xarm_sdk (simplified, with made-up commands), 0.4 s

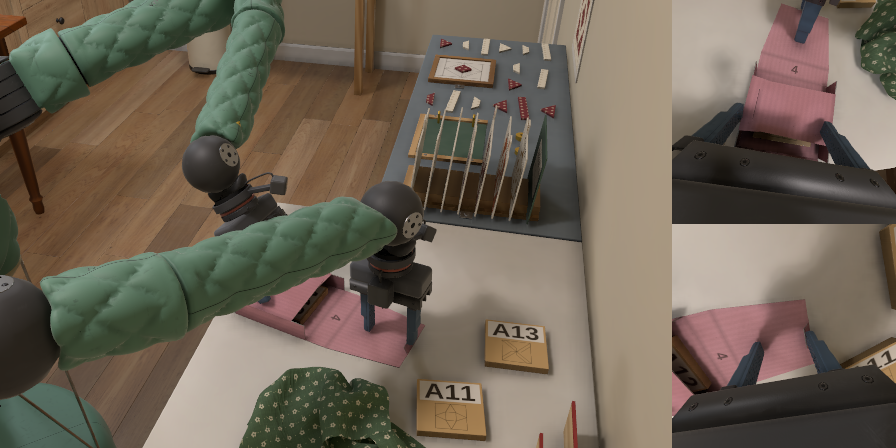R 884 132 19, 5 -1 -100, 99 -11 5, 60. L 691 159 45, 57 -8 -82, -11 -99 2, 108. Camera 1096 -619 765, -30 76 -58, 93 37 0
right.set_servo_cartesian([884.1, 132.2, 18.8, 177.2, 0.4, 83.8])
right.set_gripper_position(461)
left.set_servo_cartesian([690.5, 159.4, 45.4, 178.8, -35.3, -5.7])
left.set_gripper_position(837)

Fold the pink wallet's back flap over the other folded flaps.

right.set_servo_cartesian([920.6, 128.3, 42.3, 179.9, 0.1, 83.8])
right.set_gripper_position(27)
left.set_servo_cartesian([691.8, 159.6, 40.2, 178.8, -35.1, -5.5])
